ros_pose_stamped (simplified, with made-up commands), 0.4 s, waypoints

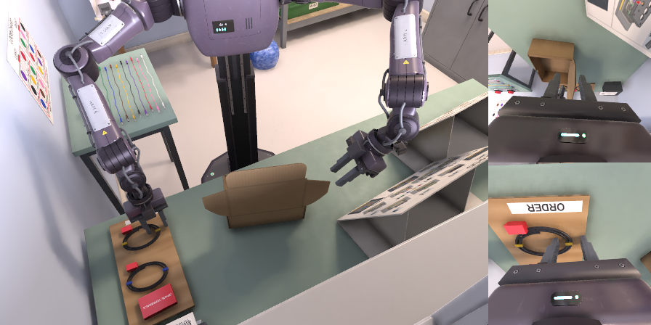R 572 -321 877, 19 7 -98, -34 94 0, 42. L 597 211 1044, 0 -59 -81, 100 1 -1, 36. Base. Camera 1094 -67 1764, -63 4 -78, 13 99 -6
right_pose: {position: {x: 0.5723, y: -0.3208, z: 0.8772}, orientation: {x: -0.173, y: 0.979, z: 0.019, w: 0.103}}
right_gripper: {position: 0.0420}
left_pose: {position: {x: 0.5967, y: 0.2105, z: 1.0438}, orientation: {x: 0.669, y: 0.675, z: -0.221, w: 0.218}}
left_gripper: {position: 0.0362}
base: {forward: 0.0000, left: 0.0000, turn_left: 0.000}

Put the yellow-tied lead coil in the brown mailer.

right_pose: {position: {x: 0.5724, y: -0.3207, z: 0.8773}, orientation: {x: -0.173, y: 0.979, z: 0.019, w: 0.103}}
right_gripper: {position: 0.0110}
left_pose: {position: {x: 0.5970, y: 0.2105, z: 1.0436}, orientation: {x: 0.669, y: 0.676, z: -0.221, w: 0.217}}
base: {forward: 0.0000, left: -0.0001, turn_left: -0.001}
